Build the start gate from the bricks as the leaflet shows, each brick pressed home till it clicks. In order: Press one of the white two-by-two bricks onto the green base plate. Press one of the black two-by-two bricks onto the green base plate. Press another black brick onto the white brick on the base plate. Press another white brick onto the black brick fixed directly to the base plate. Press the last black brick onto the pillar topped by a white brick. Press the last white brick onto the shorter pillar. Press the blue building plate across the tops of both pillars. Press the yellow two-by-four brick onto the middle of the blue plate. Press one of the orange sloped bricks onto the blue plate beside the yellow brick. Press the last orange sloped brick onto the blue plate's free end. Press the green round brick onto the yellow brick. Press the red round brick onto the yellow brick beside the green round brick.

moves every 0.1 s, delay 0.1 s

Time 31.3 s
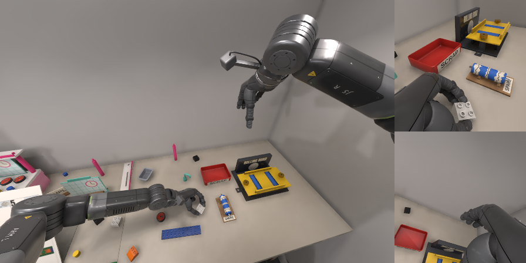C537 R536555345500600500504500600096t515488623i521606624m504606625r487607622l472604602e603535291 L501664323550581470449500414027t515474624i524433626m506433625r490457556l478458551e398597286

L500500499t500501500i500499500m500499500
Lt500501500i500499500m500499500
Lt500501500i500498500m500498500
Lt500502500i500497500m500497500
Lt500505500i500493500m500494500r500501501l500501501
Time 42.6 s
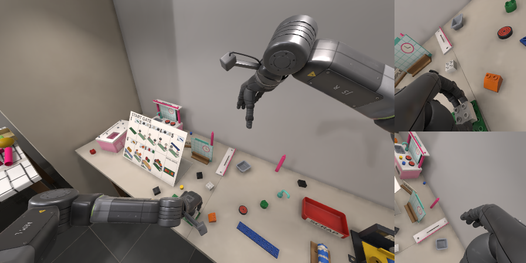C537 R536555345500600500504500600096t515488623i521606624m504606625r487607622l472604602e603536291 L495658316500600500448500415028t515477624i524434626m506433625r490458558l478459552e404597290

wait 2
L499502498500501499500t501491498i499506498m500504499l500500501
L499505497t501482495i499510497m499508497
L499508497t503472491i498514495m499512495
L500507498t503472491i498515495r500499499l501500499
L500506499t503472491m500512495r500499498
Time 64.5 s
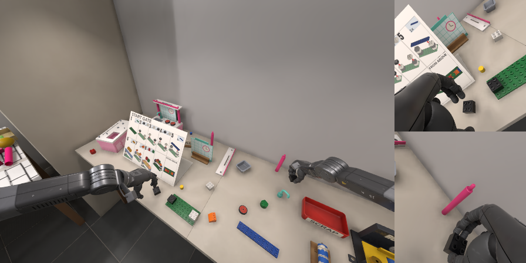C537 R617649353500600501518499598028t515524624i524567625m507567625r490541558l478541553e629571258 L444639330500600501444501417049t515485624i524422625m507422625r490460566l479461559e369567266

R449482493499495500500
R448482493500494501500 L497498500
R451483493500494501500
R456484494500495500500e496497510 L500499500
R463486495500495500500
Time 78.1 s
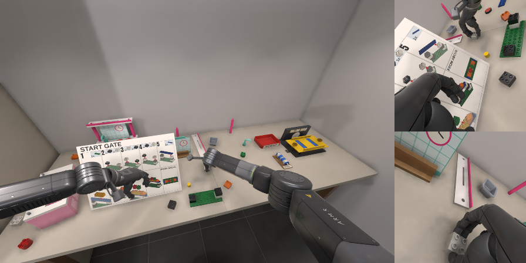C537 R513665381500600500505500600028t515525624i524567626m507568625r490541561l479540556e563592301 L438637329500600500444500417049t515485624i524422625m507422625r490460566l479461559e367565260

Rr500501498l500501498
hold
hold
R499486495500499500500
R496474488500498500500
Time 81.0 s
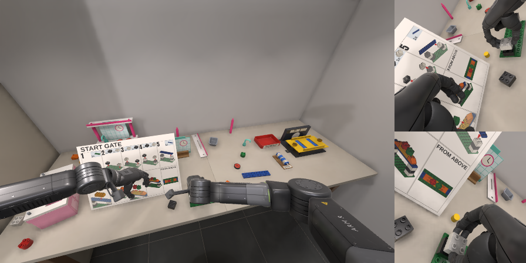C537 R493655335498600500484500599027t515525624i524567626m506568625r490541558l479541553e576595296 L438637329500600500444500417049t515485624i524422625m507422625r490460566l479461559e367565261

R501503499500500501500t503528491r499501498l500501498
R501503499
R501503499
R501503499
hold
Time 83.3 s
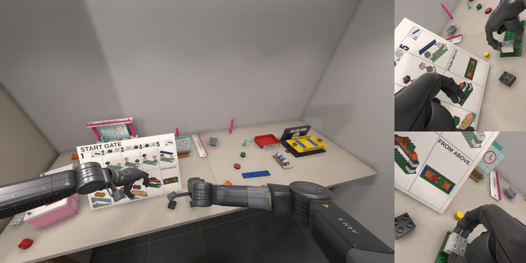C537 R493659335496600500484500599032t514522624i524569625m506569624r490542556l478542551e577597295 L438637329500600500444500417049t515485624i524422625m507422625r490460566l479461559e367565261

Ri500508500m500507501l500499503
Rt501497500r500499507l501498503
R500495499501500499500l501498503 L498499499
R500481499501501498500r500499504l501499503 L487499499
R498465498500503496500r500500502 L474499500
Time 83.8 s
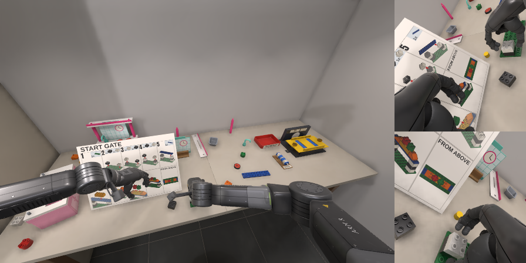C537 R493658335496600500484500599048t515515624i524578625m506578625r490540564l478539556e576597295 L437637329500600500444500417049t515485624i524422625m507422625r490460566l479461559e367565260

R490453497500508497500m500501500l501500502e483486513 L463499501
R478452493500512499500e470487514 L461499501
R463466489500514500500e453482517 L464498500
R453485487500514500500l500501501e440484514 L472498500
R454510488500514499500 L484499500
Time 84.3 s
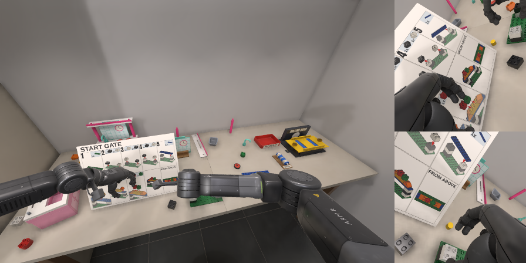C537 R485640333499600500498500600049t515515624i524578625m506579625r490540566l479538559e566590302 L421637330500600500444500417049t515485624i524422625m507422625r490460566l479461559e364561252

R464526489500514500500
R479534493500514500500
R492531496500513500500
R499519498500508500500
hold
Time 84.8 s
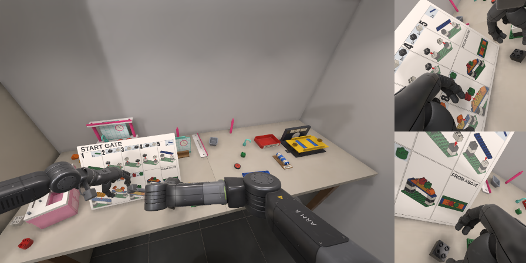C537 R470651329500600500522500598049t515515624i524578625m506579625r490540566l479539560e544594300 L418637330500600500444500417049t515485624i524422625m507422625r490460566l479461559e364560250

hold
hold
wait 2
L502499499
R501499500 L503499499
hold
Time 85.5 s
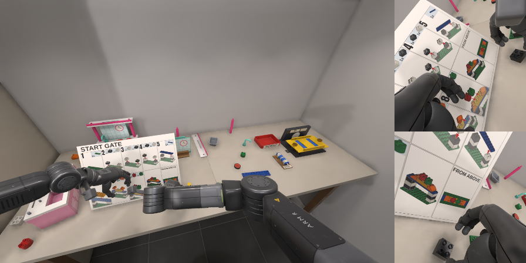C537 R470653329500600500525500597049t515515624i524578625m506579625r490540566l479539560e543595299 L418637330500600500444500417049t515485624i524422625m507422625r490460566l479461559e364560250

hold
hold
R501508499
R500517499500501500500
R500523499
R500521499t500503500i500497500m500498500
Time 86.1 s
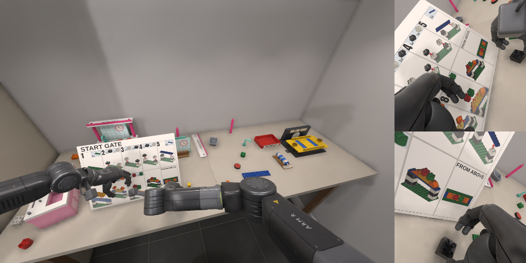C537 R470657329500600500525500597049t515515624i524578625m506579625r490540566l479539560e542596298 L418637330500600500444500417049t515485624i524422625m507422625r490460566l479461559e364561250

R501518499t500505500i500495500m500496500e497510493
R501513500t500505500m500496500
R501507499t500505500i500496500m500496500
R501503500t500504500i500496500m500496500
Rt500504500i500496500m500496500
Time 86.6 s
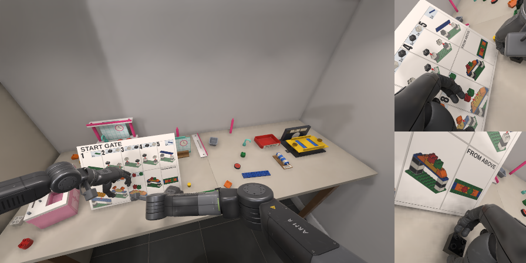C537 R470664329500600500525500597037t515521624i524572625m506573625r490540566l479539560e541600296 L418637330500600500444500417049t515485624i524422625m507422625r490460566l479461559e364561250

Rt500504500i500496500m500496500
R501499499t500504500i500496500m500496500
Rt500505500i500496500m500496500
Rt500500499i500501500m500496500
Rt500504499i499499500m500499500l500500499 L501499499
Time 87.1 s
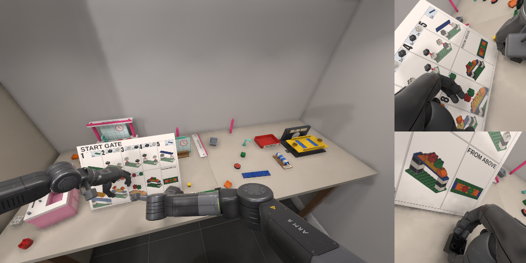C537 R470665329500600500525500597029t515524625i524568625m506568625r490540566l479539560e541600295 L418637330500600500444500417049t515485624i524422625m507422625r490460566l479461559e364561250

Rt500508498i499497499m500499499r500500497l500500497
Rl501500497
Rm500498499r500500497
R502490499500498501500t501506499m500497499r500500497l501501498
R503474500500495501500l500500498
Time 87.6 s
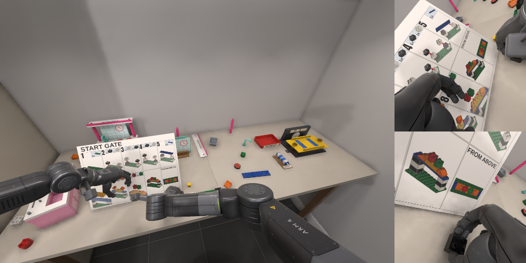C537 R470665329500600500525500597028t515525624i523568625m506569625r490540562l479539557e541600295 L418637330500600500444500417049t515485624i524422625m507422625r490460566l479461559e364561250

R510461502500490500500r500500497l500500498
R522456505500485500500e534471520
R536465509500483500500r500501498l500501498e549466520
R548478513500482500500
R548495512500482500500
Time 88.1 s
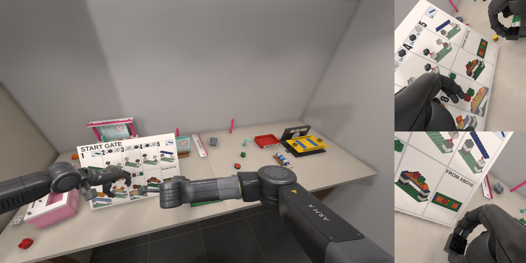C537 R479648331500600500504500600028t515525624i523568625m506569625r490541559l478540553e555589303 L418637330500600500444500417049t515485624i524422625m507422625r490460566l479461559e364560250

R541505510500482500500
R525508505500486500500
R512505502500492500500
hold
hold
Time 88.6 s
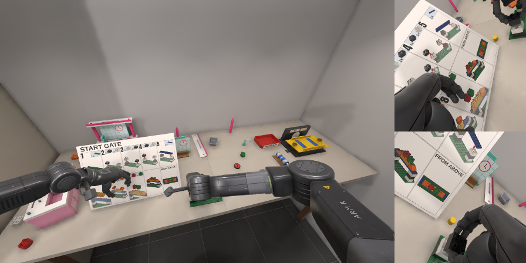C537 R493649335500600500482500598028t515525624i523568625m506569625r490541559l478541553e575583303 L418637330500600500444500417049t515485624i524422625m507422625r490460566l479461559e364560250

R501499500
Rt501509498i500496499m500496498r500501500
R502503499t501518495i499491498m500492497
R501506497500501500500t502527491i499487496m500487495r500501499
R501507497t502527491i498486496l500501499
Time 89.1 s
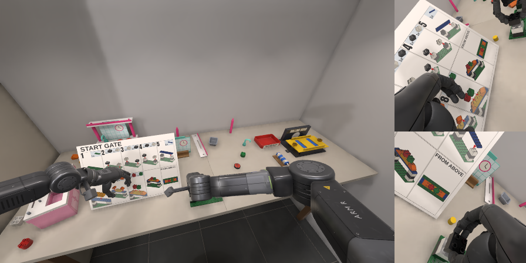C537 R493650335500600500482500598027t515526624i524568625m506568624r490542558l478541553e575583303 L418637330500600500444500417049t515485624i524422625m507422625r490460566l479461559e364561250

R501504498t503527491r500501498
R501502500l500501499
R501502500
R501502499
hold
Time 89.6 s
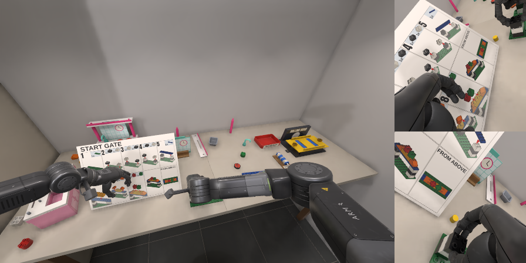C537 R493653335500600500483500598026t515527624i523567625m507568624r490543557l478542552e575584302 L418637330500600500444500417049t515485624i524422625m507422625r490460566l479461559e364561250

R501501499
hold
hold
R501503499
R501506499
R501509499
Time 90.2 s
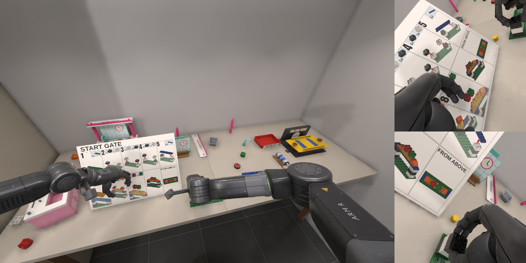C537 R493653335500600500483500598026t515527624i523567625m507568624r490543557l478542552e575585302 L418637330500600500444500417049t515485624i524422625m507422625r490460566l479461559e364561250

R502511499
R502510499
hold
hold
R501503499t502521494i499490498m499491498l500500499
R501499499t501507498i500497499m500497499l500500499
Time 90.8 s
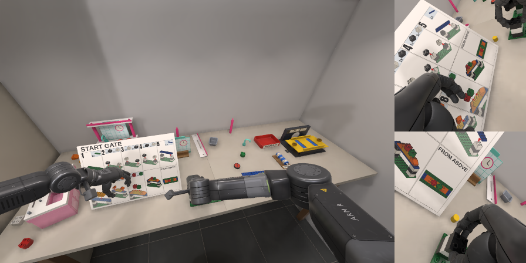C537 R493654335500600501483499598026t515526624i523567625m506567624r490543557l478542552e574585303 L418637330500600500444500417049t515485624i524422625m507422625r490460566l479461559e364561250

R501498499t500499500i500501500m501500500l500500501
Rt500499500m500501500l500500501
Rt500499500i500502500m500502500
Rt500498500i500502500m500502500
Rt500494500i500506500m500505500r500499501l501499501
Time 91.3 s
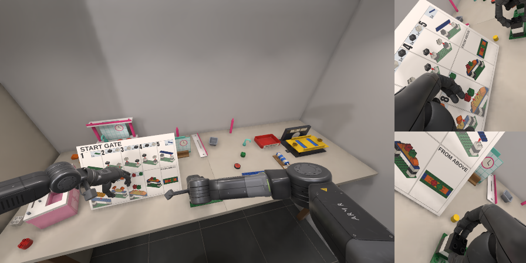C537 R493653335500600500483500598030t515524624i523569625m506570624r490543556l477542552e575585302 L418637330500600500444500417049t515485624i524422625m507422625r490460566l479461559e364560250

Rt500491500i500508500m500508500r500498504l500500501
Rt500493500l501498503
Rr500497504l500499503
Rm500501501r500499505l501498505
Le501504499
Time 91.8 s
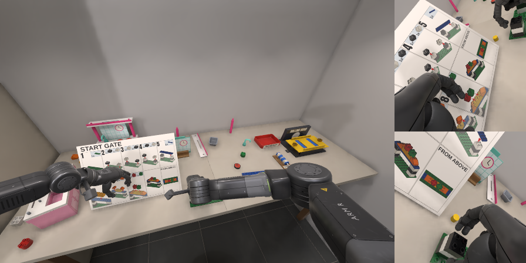C537 R493653335500600500483500598047t514515624i523578625m507578624r490540561l478540555e575585302 L418637330500600500444500417049t515485624i524422625m507422625r490460566l479461559e364560250

Ri500501500r500501503l501499503
Le500508495
Rr500500501l500500501
Le500509495
hold
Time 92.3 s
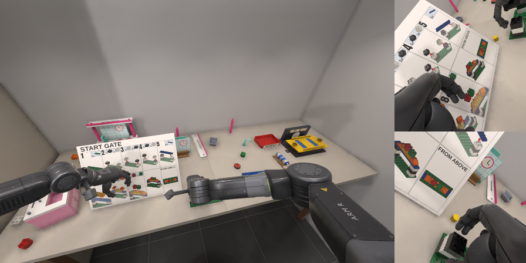C537 R493653335500600500483500598049t514515624i524579625m507578625r490540565l479539559e575585302 L418637330500600500444500417049t515485624i524422625m507422625r490460566l479461559e364563249

Le500509495
Le501510497
Le501511496
Le501511496
Le501512495
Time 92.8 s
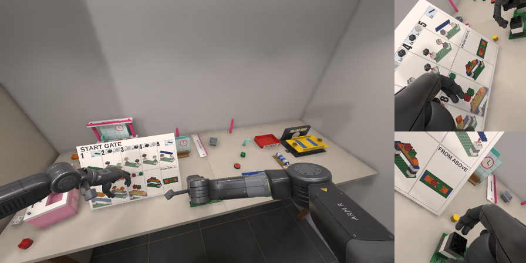C537 R493654335500600500483500598049t514515624i524579625m507578625r490540566l478539559e575585302 L418637330500600500444500417049t515485624i524422625m507422625r490460566l479461559e364567247

Le502514495
Le503515496
Le503517494
Le505521495
Le506525493
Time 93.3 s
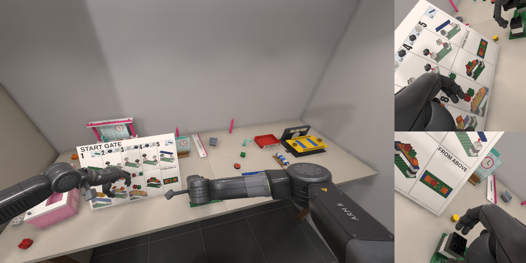C537 R493654335500600500483500598049t514515624i524579625m507578625r490540566l478539559e575585302 L418637330500600500444500417049t515485624i524422625m507422625r490460566l479461559e365575245

Le509530493
Le512534492
Le515536493
Le512528495
hold
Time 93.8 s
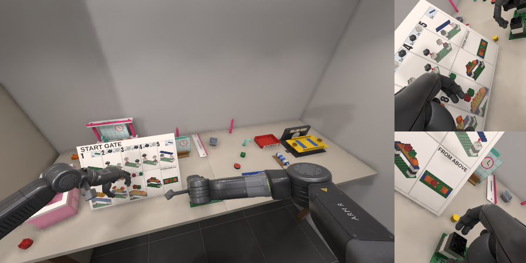C537 R493654335500600500483500598049t514515624i524579625m507578625r490540566l478539559e575585302 L418637330501600500444500417049t515485624i524422625m507422625r490460566l479461559e370589241

hold
hold
hold
R502484500 L497483498501497502500
R507469502 L490468497502493503500
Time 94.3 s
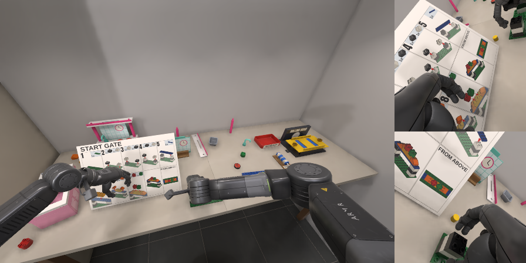C537 R493653335500600500483500598049t514515624i524579625m507578625r490540566l478539559e575585302 L418636330500600500444500417049t515485624i524422625m507422625r490460566l479461559e371593240

R521465511 L474461494503491504500e486470486
R537475519 L460467491502491504500e488473478
R549484526 L450478490502492504500e494486473
R552489528 L446488489502492505500e501502472
R553492528 L442497488501491505500
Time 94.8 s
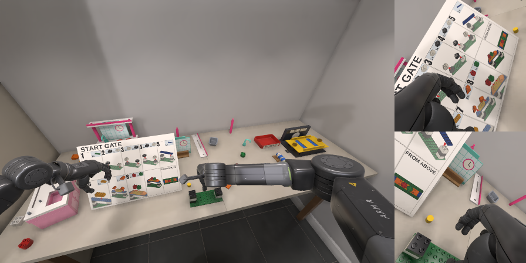C537 R508641343500600500483500598049t515515624i524579625m507578625r490540566l478539559e586576301 L400622327494600504457501410049t515485624i524422625m507422625r490460566l479461559e366583233

R552494528 L440501489501491505500
R552494528 L440504489501491505500
R551494528 L442505489501491505500
R551494528 L442505489501491505500
R548494527 L442505489501491505500
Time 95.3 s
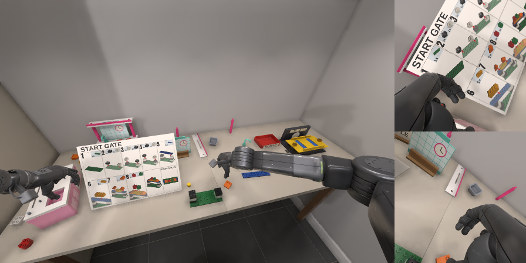C537 R533638357500600500482500598049t515515624i524579625m507578625r490540566l478539559e602570294 L371624322486599505471500404049t515485624i524422625m507422625r490460566l479461559e370589222

R542495523 L442505489501491505500
R533496517 L442505490501491505500
R520497510 L442505490501491505500
L442505490501491506500e497495501
L444508490500491506500
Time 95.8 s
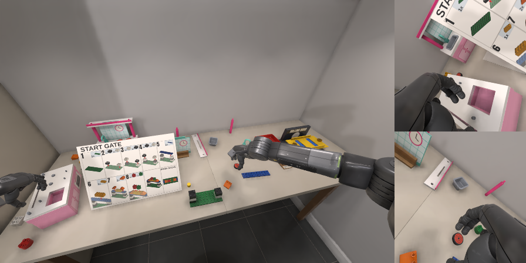C537 R549637366500600500482500598049t515515624i524579625m507578625r490540566l478539559e608566289 L341627317478597504486500401049t515485624i524422625m507422625r490460566l479461559e371591220

L444512489500491506500
L447519490500491505500
L452527491500491505500
L460537493500491505500
L471543495500492506500
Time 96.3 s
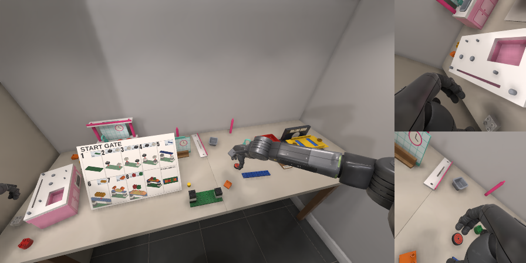C537 R549636366500600500483500598049t515515624i524579625m507578625r490540566l478539559e609566289 L314636312470595499501500400049t515485624i524422625m507422625r490460566l479461559e369589223

L483543498500492506500
L493536500500492505500
L500521501501494503500
L502507500
L502500499500500501500
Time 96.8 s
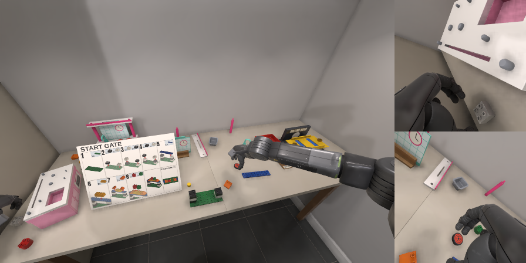C537 R549636366500600500483500598049t515515624i524579625m507578625r490540566l478539559e609566289 L307653311464593495513500401049t515485624i524422625m507422625r490460566l479461559e372595228

hold
hold
L501507500
L501516500
L501522500
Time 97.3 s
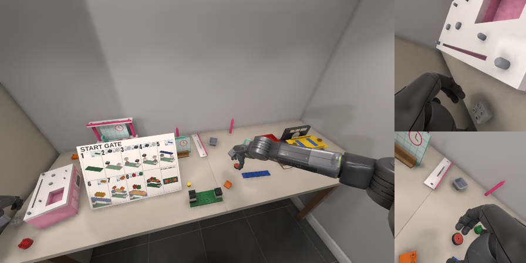C537 R549636366500600500483500598049t515515624i524579625m507578625r490540566l478539559e609566289 L307655311463593495513500401049t515485624i524422625m507422625r490460566l479461559e372595228

L501520500t500497500i500503500m500502500
L501517500t500495500i500505500m500504500
L502513500
L501507500t500496500i500505500m500504500
Lt500496500i500505500m500504500
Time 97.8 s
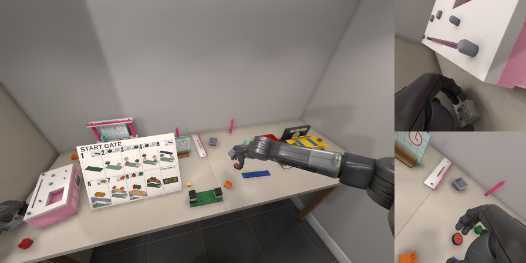C537 R549636366500600500483500598049t515515624i524579625m507578625r490540566l478539559e609566289 L307664311463593495513500401040t515481624i524426625m507425625r490460566l479461559e375599232

L501500499i500504500m500504500
L501499499t500497500i500505500m500504500
Lt500497500i500504500m500504500
Lt500497500i500505500m500504500
Lt500501500i500499500m500504501
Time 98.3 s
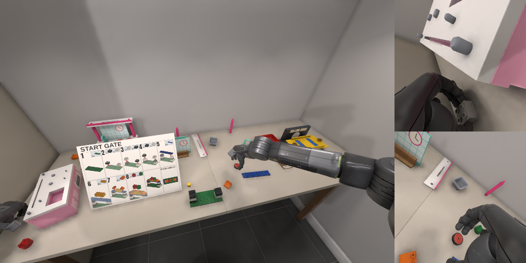C537 R549636366500600500483500598049t515515624i524579625m507578625r490540566l478539559e609566289 L307665311463593495513500401030t515477624i524433625m507432625r490460566l479461559e375600232

Lt499500500i500501500m500499501
Lt500495499i500503499m500500499r500500499
Lt500492499i500504499m500501499r500500497l500500497
Li499504499m500503499
Lt501494499r500500497
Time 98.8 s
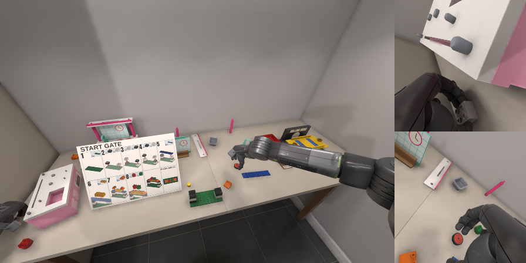C537 R549636366500600500483500598049t515515624i524579625m507578625r490540566l478539559e609566289 L307665311463593495513500401028t515476624i524434625m507432625r490460564l479460558e375600232

Lr500500497l501499498
L501498500l501499498
L501497500t501494499r500499497l500499498
hold
hold
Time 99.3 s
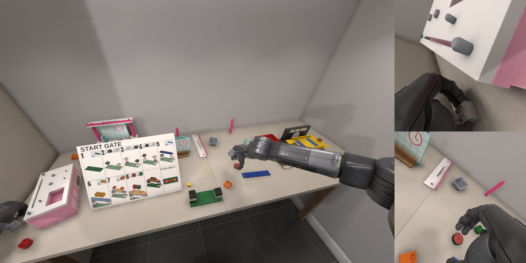C537 R549636366500600500483500598049t515515624i524579625m507578625r490540566l478539559e609566289 L307664311463593495513500401028t515476624i523434625m507433625r490459560l479459554e375600232

Lr500499499l500500499
hold
L501490500500501500500
L502474500500503500500
L505458500500506500500
L510448500500508500500
L518446501500510500500
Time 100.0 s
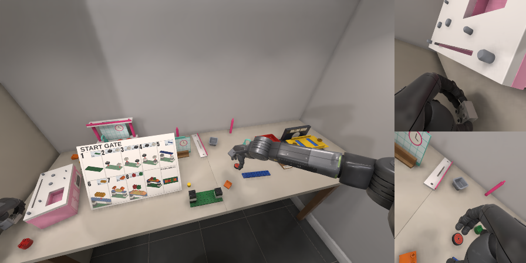C537 R549636366500600500483500598049t515515624i524579625m507578625r490540566l478539559e609566289 L308656311463593497509500400028t515476624i523434625m507433625r490458559l478459553e373596229

L528448502500510500500
L538456504500510500500
L547466505500510500500
L554477506500510500500
L557487506500510499500
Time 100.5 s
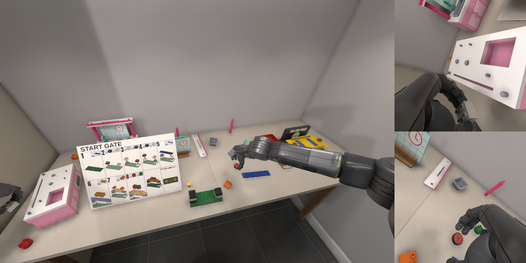C537 R549636366500600500483500598049t515515624i524579625m507578625r490540566l478539559e609566289 L322634313462593503492500400028t515476624i523434625m507433625r490458559l478459553e371590219

L559494507500510499500e504503490
L559499507500510499500
L560501507500510500500
L560502507500510500500
L560501507500510500500
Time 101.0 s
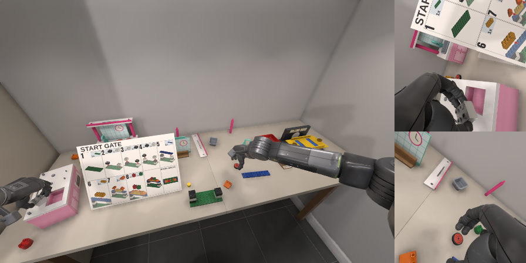C537 R549637366500600500483500598049t515515624i524579625m507578625r490540566l478539559e609566289 L350631317463593509475500403028t515476624i523434625m507433625r490458559l478459553e373593214

L559501507500510499500
L558501507500510499500
L558501507500510499500
L560501507500510500500
L560501507500510500500
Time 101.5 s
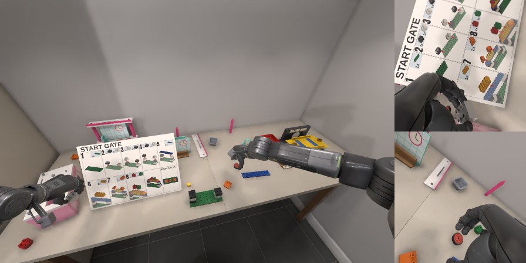C537 R548637366500600500483500598049t515515624i524579625m507578625r490540566l478539559e608566289 L379632321466593515459500409028t515476624i523434625m507433625r490458559l478459553e373594216

L559501507500510500500
L559502507500510499500
L559502507500510499500
L559501507500511500500
L558501507500510500500
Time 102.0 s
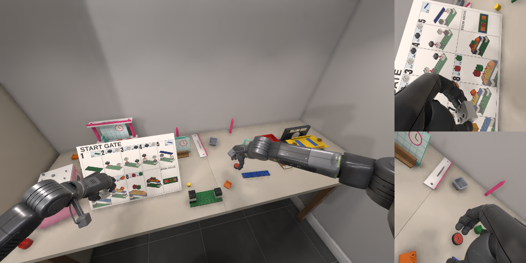C537 R548637366500600500483500598049t515515624i524579625m507578625r490540566l478539559e608566289 L408633324469593521445500417028t515476624i523434625m507433625r490458559l478459553e373597227

L559501507500510499500
L559502507500510499500
L559501507500511500500
L559501506500511500500e534530533
L559501506501510499500
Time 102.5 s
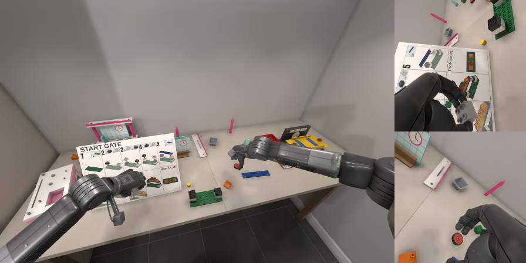C537 R548637366500600500483500598049t515515624i524579625m507578625r490540566l478539559e608566289 L437634328472593525431499428028t515476624i523434625m507433625r490458559l478459553e382609244

L559502506500510499500
L558501507500510500500
R500499499 L558501507500510500500
L558501506501510499500
L557501506500510499500
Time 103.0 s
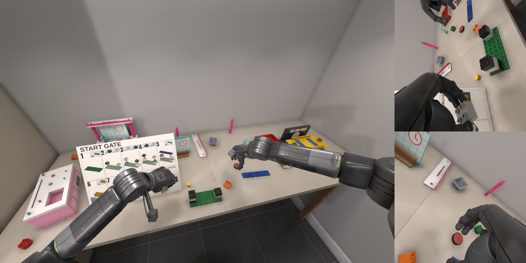C537 R548637366500600500483500598049t515515624i524579625m507578625r490540566l478539559e608566289 L466635332477593530420499441028t515476624i523434625m507433625r490458559l478459553e401620260

L558501506500510499500
L557501506500510500500
L557502506500510500500
L557504506501510500500
L557506506501510499500e537495522
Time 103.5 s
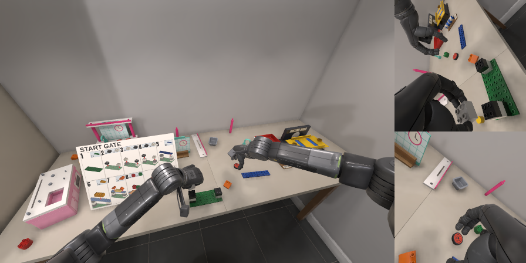C537 R548637366500600500483500598049t515515624i524579625m507578625r490540566l478539559e608566289 L495637336483593533411499455028t515476624i523434625m507433625r490458559l478459553e421623273

L554510506500510499500e530491522
L551516506500510499500e530491518
L541522505500510499500
L527526502500510499500
L513522501500508499500
